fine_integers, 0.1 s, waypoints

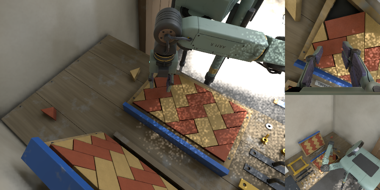R 513 37 938, 0 0 -100, -56 83 0, 50. Base. Camera 849 217 1454, -42 -33 -84, -61 79 -1
51295,3678,93760,9182,-30008,21,4953,0,0,0

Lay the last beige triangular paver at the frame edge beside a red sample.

51251,3638,93720,9192,-30012,11,4952,-718,19,-1481
